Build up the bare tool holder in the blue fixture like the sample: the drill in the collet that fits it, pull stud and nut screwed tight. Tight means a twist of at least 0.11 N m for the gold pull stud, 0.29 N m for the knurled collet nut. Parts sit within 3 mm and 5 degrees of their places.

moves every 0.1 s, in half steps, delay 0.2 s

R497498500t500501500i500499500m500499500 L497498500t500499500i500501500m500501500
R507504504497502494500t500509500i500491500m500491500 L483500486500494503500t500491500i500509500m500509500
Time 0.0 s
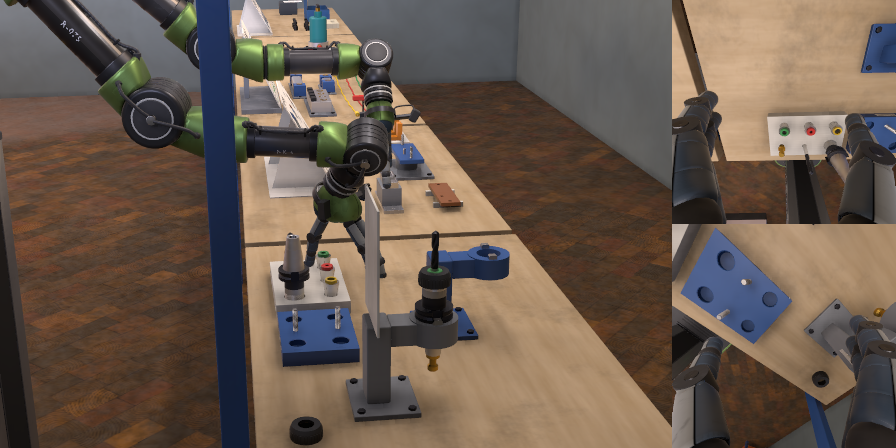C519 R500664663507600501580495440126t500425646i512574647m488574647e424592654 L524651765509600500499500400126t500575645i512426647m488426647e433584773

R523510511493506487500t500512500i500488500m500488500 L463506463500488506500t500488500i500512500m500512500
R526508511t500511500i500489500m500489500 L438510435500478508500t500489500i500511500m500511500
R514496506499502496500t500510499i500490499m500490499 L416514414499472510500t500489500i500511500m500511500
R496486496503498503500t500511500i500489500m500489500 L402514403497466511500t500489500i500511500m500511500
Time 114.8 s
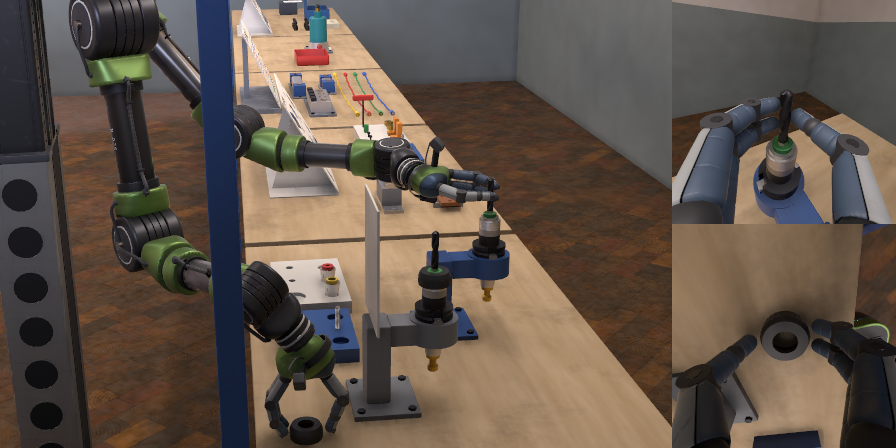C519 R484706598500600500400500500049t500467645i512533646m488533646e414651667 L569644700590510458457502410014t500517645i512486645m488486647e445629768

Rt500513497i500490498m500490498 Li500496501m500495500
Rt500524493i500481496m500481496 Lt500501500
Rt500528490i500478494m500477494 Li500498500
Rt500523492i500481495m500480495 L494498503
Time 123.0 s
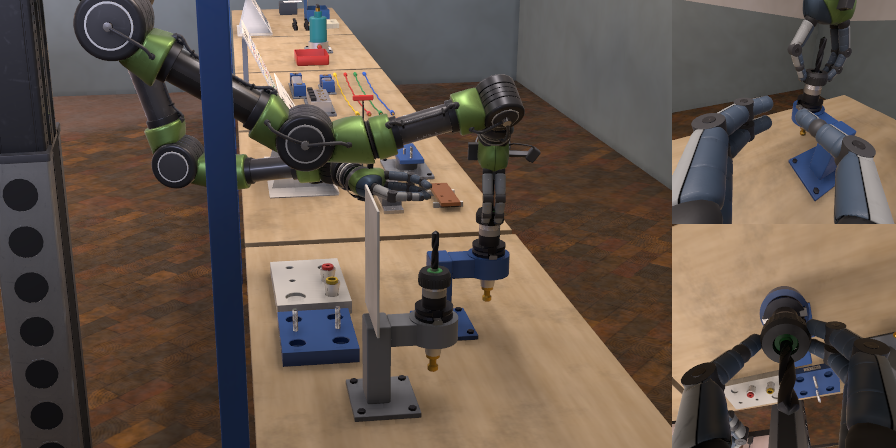C519 R570653700499600499473499404044t500470645i512530646m488531646e481613681 L540653732590509458457502410023t500521645i512480646m488480647e411649784

R497496503500616497500
R497496503500618497500
R497498503500612497500t500509498i500492498m500491498
R497498503500580497500t500503500i500497500m500497500
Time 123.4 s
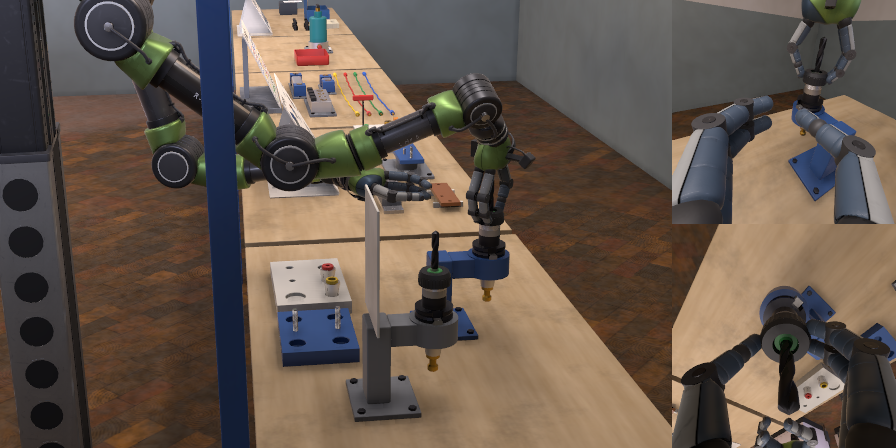C519 R570653700499600500421499439044t500470645i512530646m488531646e475621683 L540653732590509458457502410023t500521645i512480646m488480647e411649784

R497500503500536497500t500499500i500501500m500501500
R497500503499472499500t500498500i500502500m500502500
R497502503500414500500t500498500i500502500m500503500
R499500501500376500500m500502500
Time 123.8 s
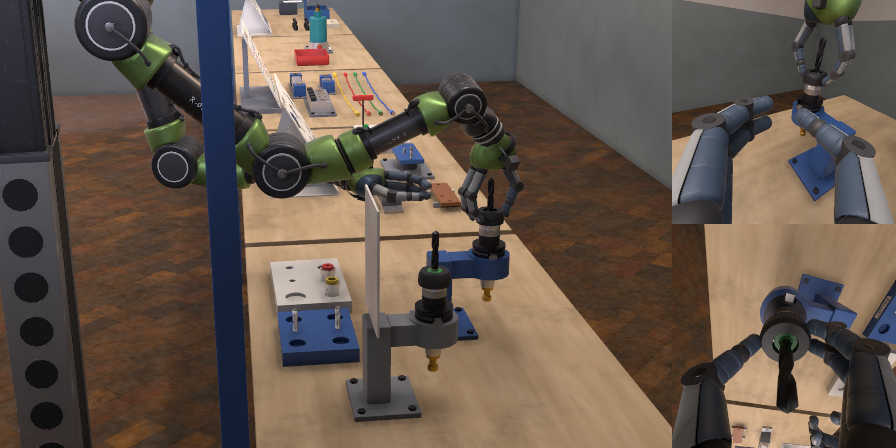C519 R570653700500600500410500456047t500468645i512532646m488532647e472624685 L540653732590509458457502410023t500521645i512480646m488480647e411649784

R499498501500356500500i500501500
R499496501501350499500
R497496503503348500500
R497494503504350501500
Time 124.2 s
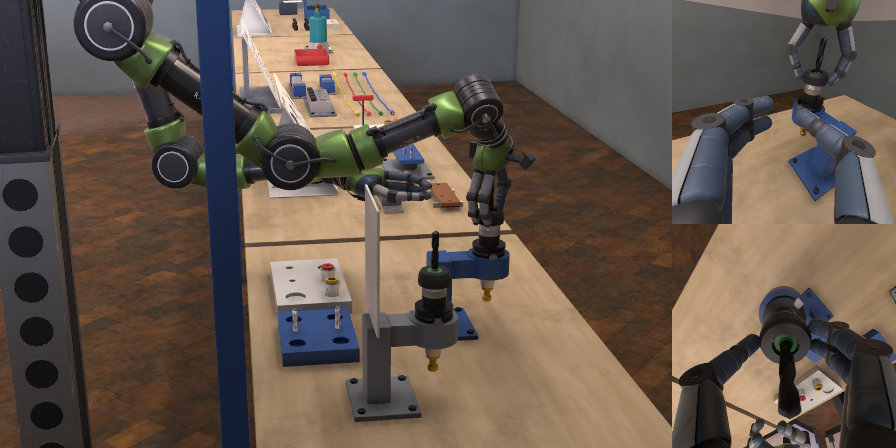C519 R570653700499600498461498408050t500467645i512533646m488534647e479616682 L540653732590509458457502410023t500521645i512480646m488480647e411649784

R497494503504358501500t500503500i500497500m500497500
R494494503504396501500i500498500
R493494504503444500500t500511498i500492499m500491499
R493496501503516500500t500519495i500486497m500486497
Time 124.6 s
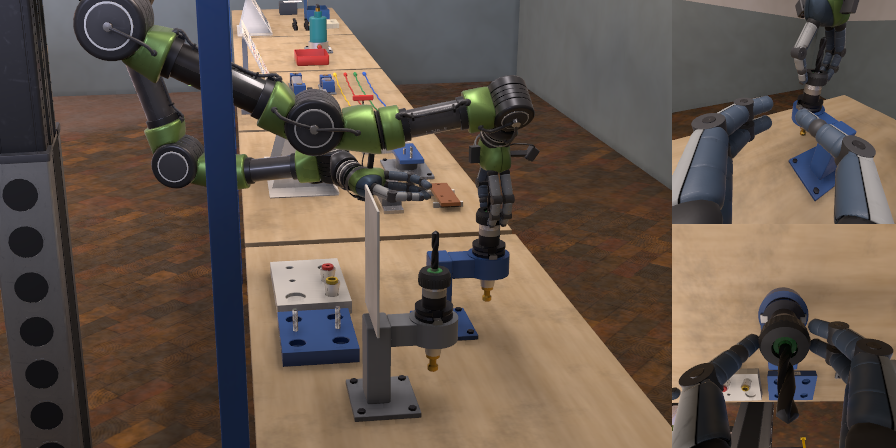C519 R570653700500600499535499406048t500467645i512532647m488532647e490599682 L540653732590509458457502410023t500521645i512480646m488480647e411649784

R494496500500578500500m500485496
R496496499500622500500i500486497m500484496
R494496500500642500500t500514496i500489497m500486497
R496496501501652499500t500513497i500491498m500488498
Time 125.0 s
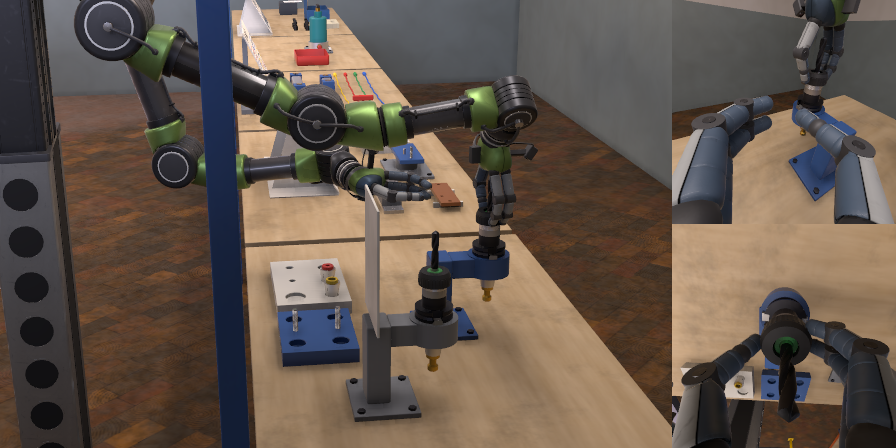C519 R570653700500600499503499400043t500470645i512529646m488531646e486606681 L540653732590509458457502410023t500521645i512480646m488480647e411649784

R494496503503654497500t500512497i500492498m500490498
R494496503503654497500t500511498i500493499
R496494504501648496500t500508499i500494499m500492499
R496494504501610496500t500504500i500498500m500497500
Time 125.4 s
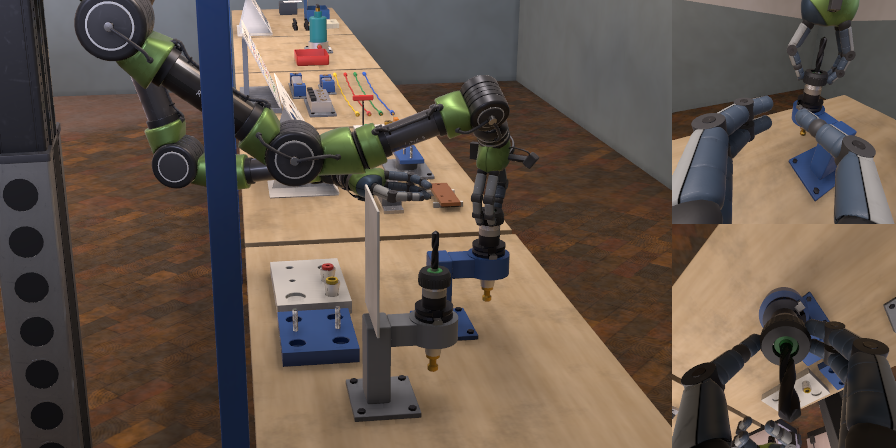C519 R570653699499600499436499423044t500469645i512529646m488531647e476620682 L540653732590509458457502410023t500521645i512480646m488480647e411649784

R497496506500560497500t500500499i500501500m500501500
R497496506500486497500t500499500i500502500m500502500
R499498504499424499500t500498500i500503500m500503500
R497498503500380500500t500499500
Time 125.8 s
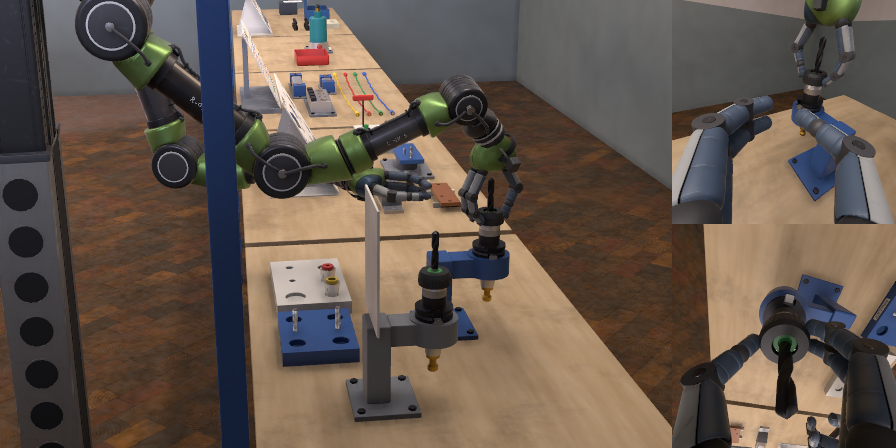C519 R570653700499600500410499456047t500468645i512531647m488532647e472624685 L540653732590509458457502410023t500521645i512480646m488480647e411649784

R499498501500360500500
R499496501503352500500
R499496501504348499500t500499500
R497496503504348499500
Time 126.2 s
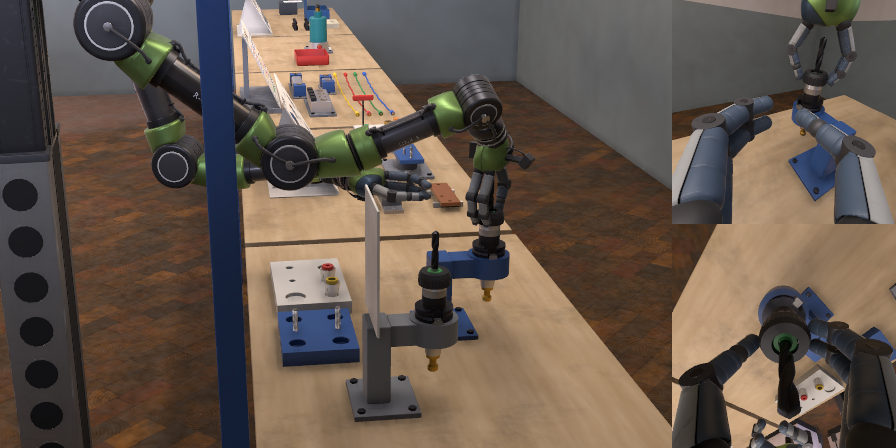C519 R570653700499600498468498405050t500466645i512533647m488534647e478617682 L540653732590509458457502410023t500521645i512480646m488480647e411649784

R497494503503354500500t500502501i500498500m500497500
R496494504504390501500t500505499i500496499m500496499
R493494504504440501500t500514497i500489498m500489498
R493496501503510500500t500520494i500485496m500485496
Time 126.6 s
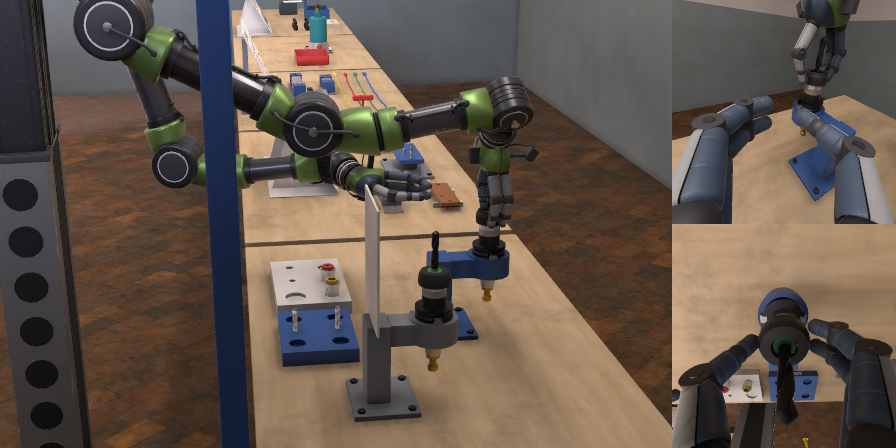C519 R570653700500600499534499406048t500467645i512532646m488532647e489599682 L540653732590509458457502410023t500521645i512480646m488480647e411649784

R494496500500574500500t500517496i500487498m500486497
R494496500500618500500i500487497m500485497
R496494501500642500500t500515497i500489498m500486498
R496496501501650499500t500513497i500490498m500488498
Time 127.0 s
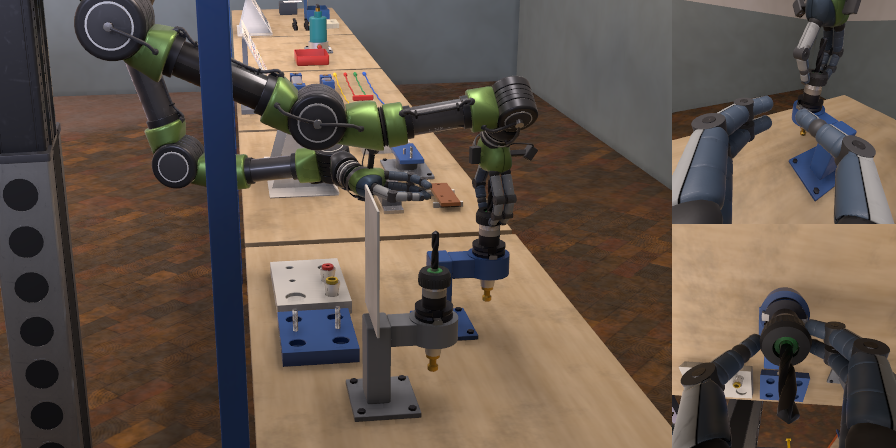C519 R570653700500600499514499401043t500470645i512529646m488531646e486605681 L540653732590509458457502410023t500521645i512480646m488480647e411649784

R494496503501654499500t500513497i500491498m500489498
R494496503503654497500t500511498i500492499m500490498
R496496504501652496500t500509498i500493499m500492498
R496494504501616496500t500504499i500497499m500497499
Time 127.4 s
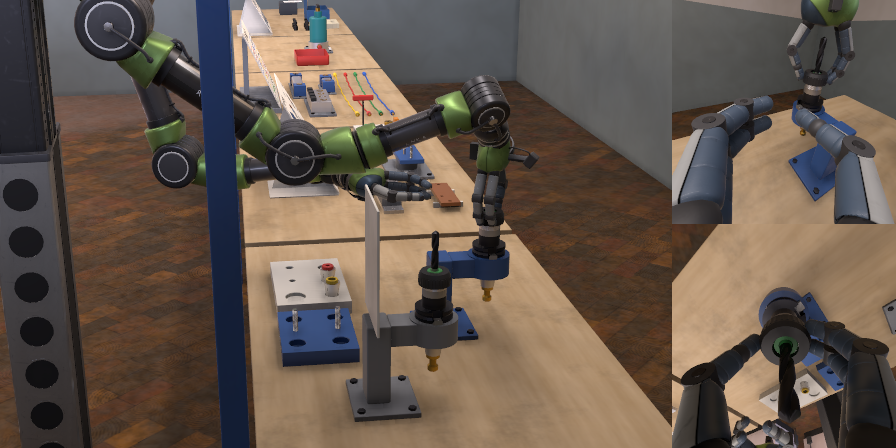C519 R570653699498600499438498422044t500469645i512529646m488531647e476620682 L540653732590509458457502410023t500521645i512480646m488480647e411649784

R497496506501566496500t500500499i500501500m500501500
R497496506500492497500t500499500i500502500m500502500
R497496506499428499500t500498500i500503500m500503500
R497498503499382499500
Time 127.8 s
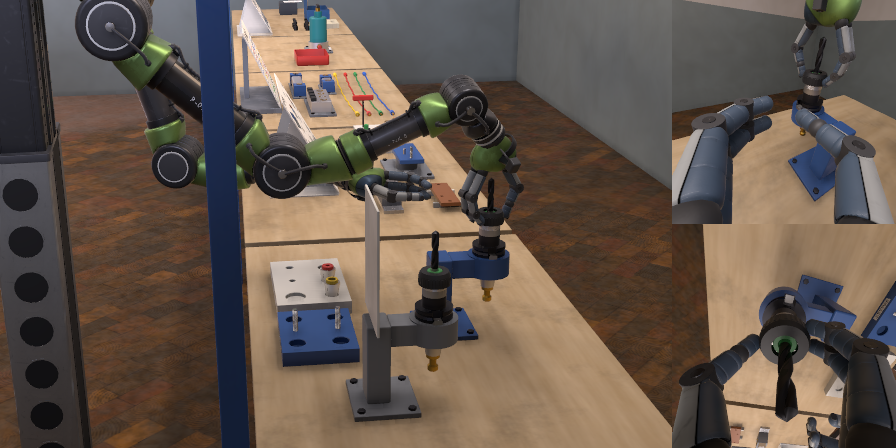C519 R570653699500600500410500457047t500467645i512531646m488532647e472624685 L540653732590509458457502410023t500521645i512480646m488480647e411649784

R499498501500360500500
R499498501503352500500
R499496501503348500500i500501500
R497494503504350499500
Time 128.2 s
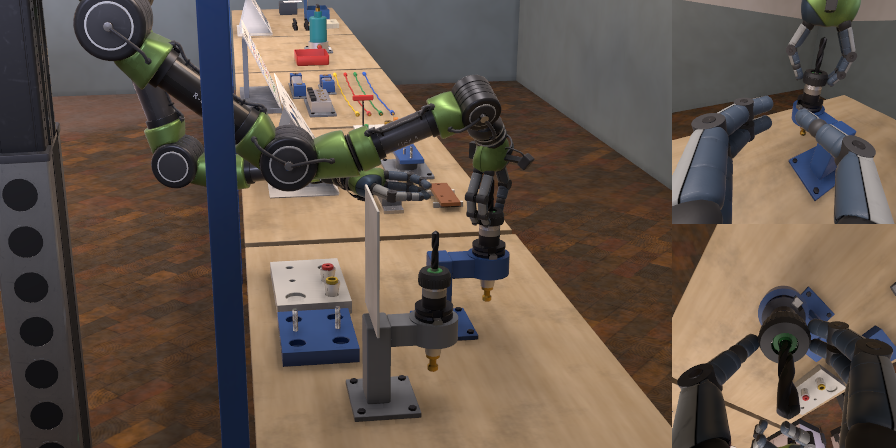C519 R570654700499600498457498410050t500466645i512533646m488534647e478617682 L540653732590509458457502410023t500521645i512480646m488480647e411649784

R497494503503352500500t500501501i500499500m500498500
R496494504504386501500t500501500
Rt500510498i500492499m500492499
R494496503503504500500t500521494i500484496m500484496
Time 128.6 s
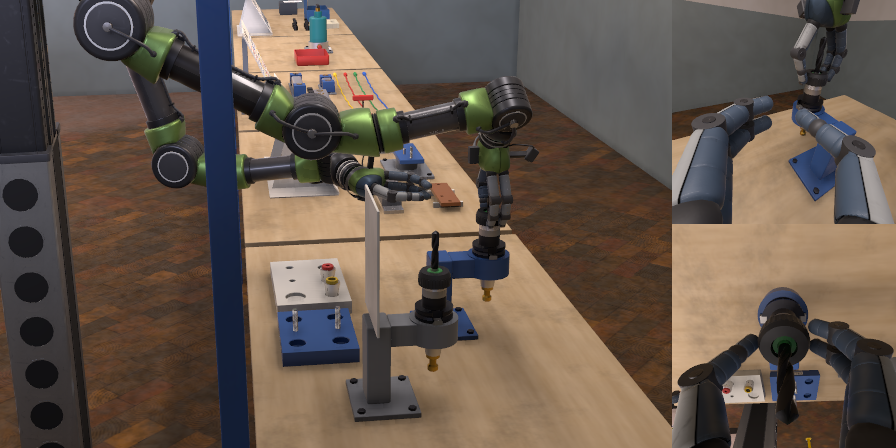C519 R570654700500600499533499406050t500466645i512533646m488533647e489600681 L540653732590509458457502410023t500521645i512480646m488480647e411649784

R496496501500568500500t500523493i500482496m500481496
R494496500500616500500t500521494
R494496500501640499500t500518495i500486497m500484496
R496496501501650499500t500516496i500488497m500486496
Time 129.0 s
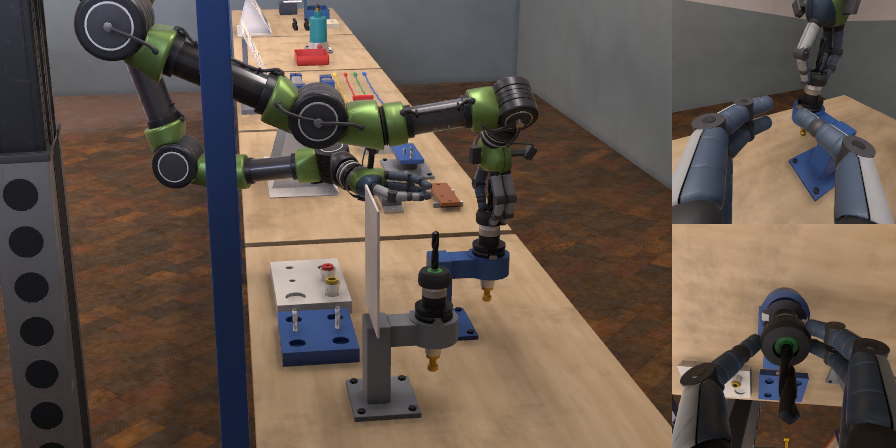C519 R570654700500600499506499400043t500470644i512529646m488531647e486605681 L540653732590509458457502410023t500521645i512480646m488480647e411649784

R494496503501652499500t500514497i500489498m500487497
R494496503501654499500t500513497i500490498m500488497
R494496503501652496500t500512498m500489498
R496494504501620496500i500491498
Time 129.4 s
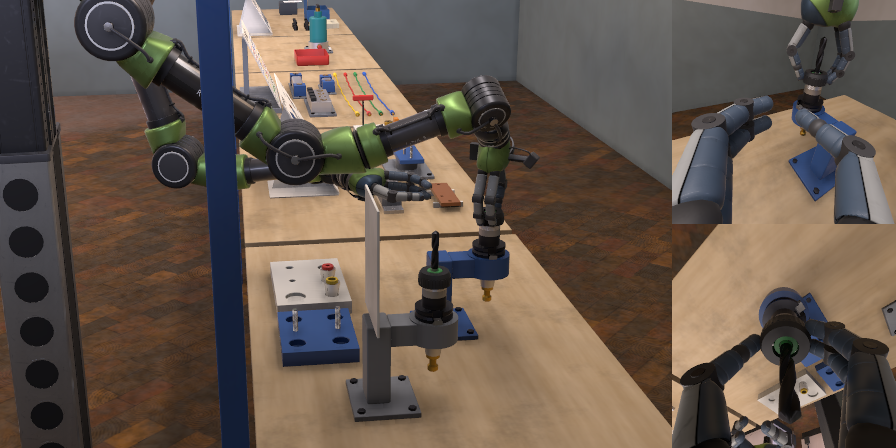C519 R570654699498600499431498428044t500469645i512529646m488531646e476619682 L540653732590509458457502410023t500521645i512480646m488480647e411649784

R497494506501574496500i500492498m500490498
R497496506500536497500t500512497
Rt500511498i500493499m500491498
hold
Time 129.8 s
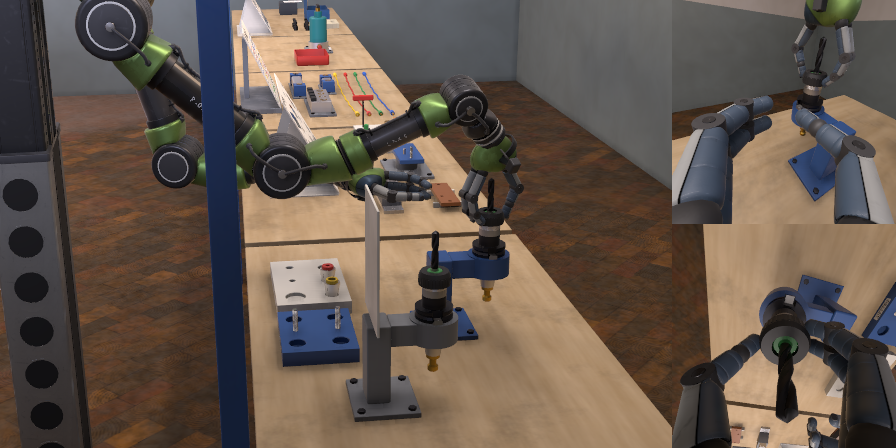C519 R570653699500600500407500462044t500469645i512529646m488531647e472624685 L540653732590509458457502410023t500521645i512480646m488480647e411649784

hold
R497494506500498500500t500509498m500492498
R497494506500488500500t500504499i500497499m500496499
R496494507500450500500t500499500i500501500m500501500
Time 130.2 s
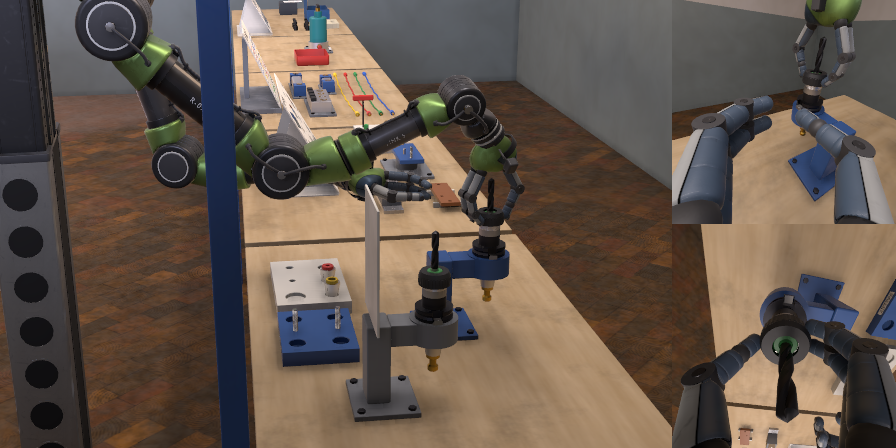C519 R570653699500600500407500463044t500469645i512530647m488531647e472624685 L540653732590509458457502410023t500521645i512480646m488480647e411649784

R496494507500406500500t500498500i500502500m500502500
R496496504500372500500t500497500i500502500m500503500
R499496501500356500500
R499498501501350499500t500499500m500501500
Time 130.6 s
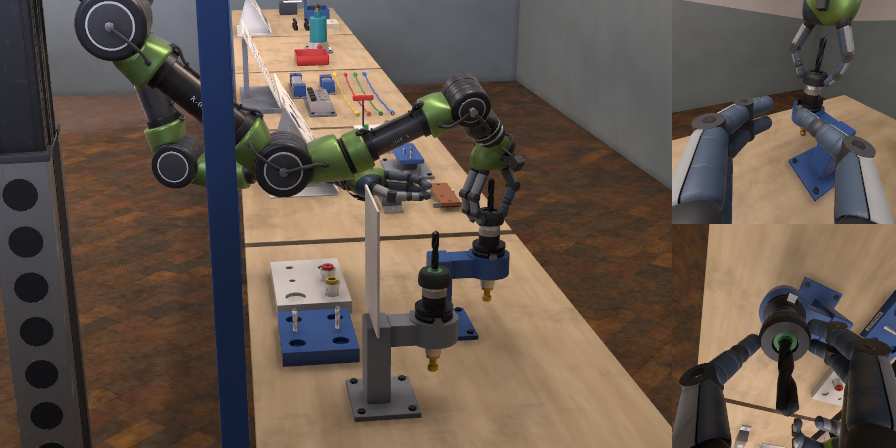C519 R570653700499600499428499431049t500467645i512533647m488533647e474621683 L540653733590509458457502410023t500521645i512480646m488480647e411649784

R499496501503348500500
R497496503503350500500i500501500
R497494503504356501500t500503500i500497500m500497500
R496494504504394501500
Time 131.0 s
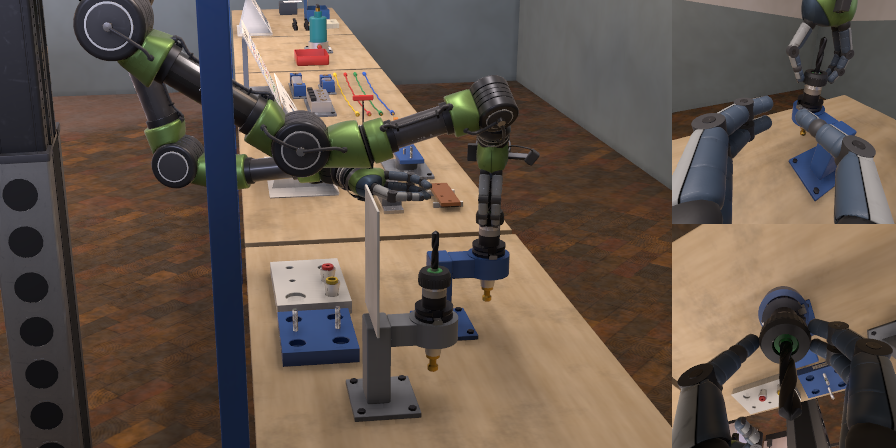C519 R570653700500600498511498401051t500466645i512533647m488534647e484609681 L540653732590509458457502410023t500521645i512480646m488480647e411649784

R493494504504446501500t500512498i500490498m500491498
R493496501503518500500t500520494i500485496m500485496
R494496500500580500500i500485496m500484496
R496496499500622500500t500517496m500484497
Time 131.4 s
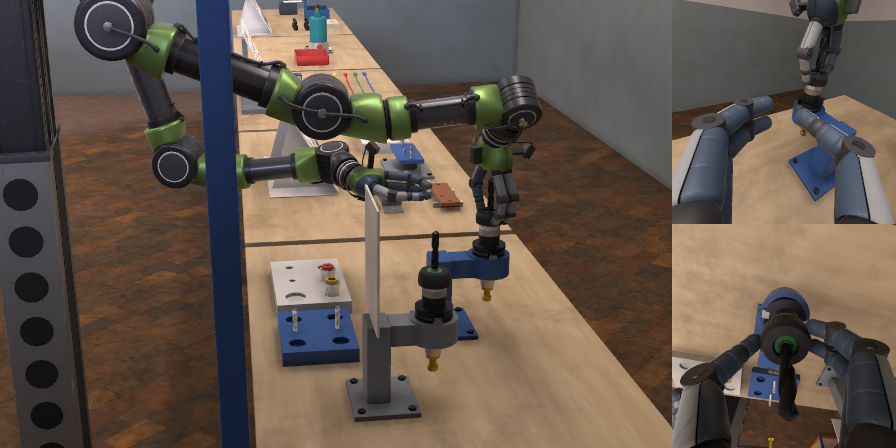C519 R570653700500600500535500406043t500470644i512529646m488531646e490598682 L540653732590509458457502410023t500521645i512480646m488480647e411649784

R496494501501642499500t500515496i500487497m500486497
R496494501501650499500t500514497i500488498m500487498
R494496503501654499500t500513497i500490498m500488498
R494496503501654499500m500489498
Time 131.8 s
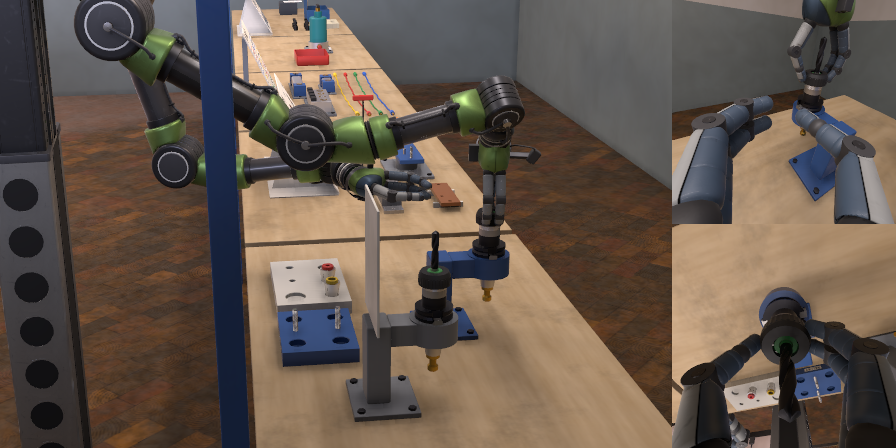C519 R570653700499600499473498404043t500470645i512529646m488531646e481614681 L540653732590509458457502410023t500521645i512480646m488480647e411649784

R496496504501650496500t500510498i500492498m500491498
R496494504501610496500t500504499i500497499m500497499
R497496506501560496500t500499500i500501500m500501500
R497496506500486497500t500499500i500502500m500502500
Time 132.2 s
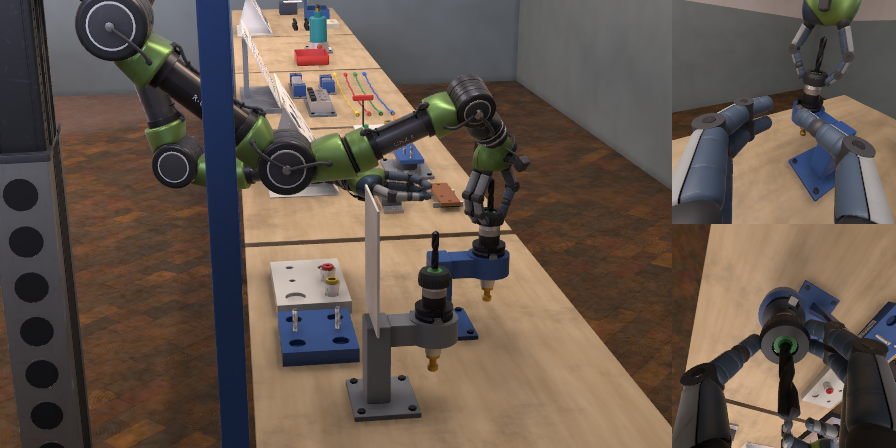C519 R570653699499600500413499451044t500469645i512529646m488531646e473623684 L540653732590509458457502410023t500521645i512480646m488480647e411649784

R497496506499424499500t500498500i500503500m500503500
R497496503499380499500t500499500
R499498501501358499500
R499498501503350500500
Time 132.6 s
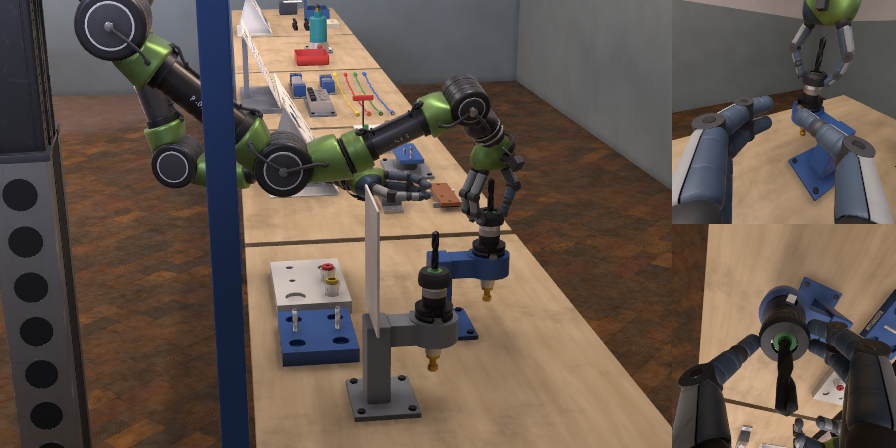C519 R570653700499600499433498426050t500466645i512533646m488533646e474622683 L540653732590509458457502410023t500521645i512480646m488480647e411649784

R499496501503348500500i500501500
R497494503503350500500
R497494503503354500500t500501501i500498500m500498500
R496494504504390501500t500502500i500498500
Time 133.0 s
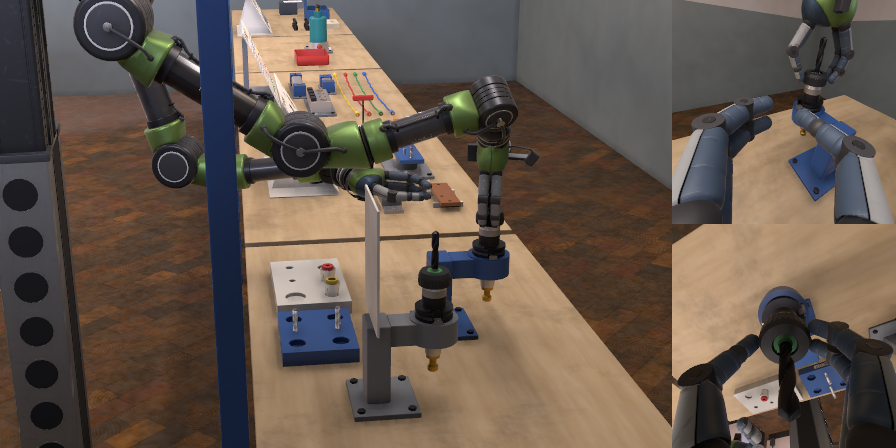C519 R570654700500600498499498400050t500466645i512533646m488534646e484609681 L540653732590509458457502410023t500521645i512480646m488480647e411649784

R493494504504438501500t500511498i500491499m500491499
R494496503503510500500t500521494i500484497m500484497
R494496500501574499500t500521494i500484496m500483496
R497496500500620500500t500519495m500483496
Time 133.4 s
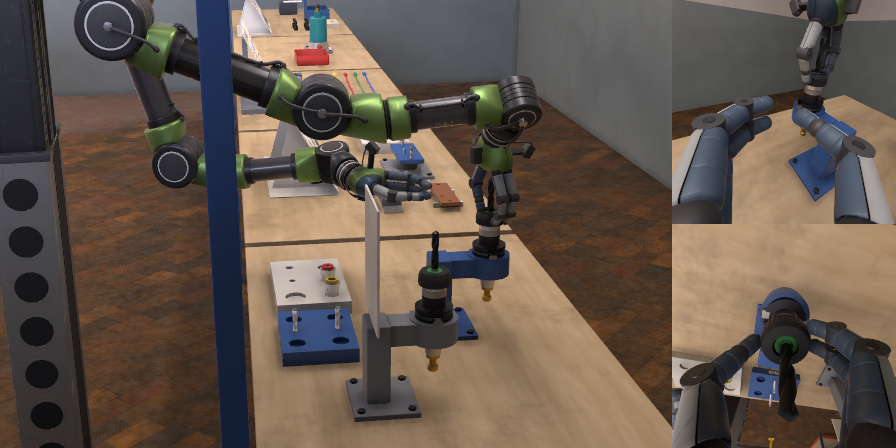C519 R570653700500600500541500409044t500470645i512530646m488532646e490597682 L540653732590509458457502410023t500521645i512480646m488480647e411649784

R494496500501642499500t500516496i500487497m500485497
R496496501501650499500t500515497i500489498m500487498
R494496503501652499500t500513497i500490498m500489498
R494496503501654499500t500512498i500491498
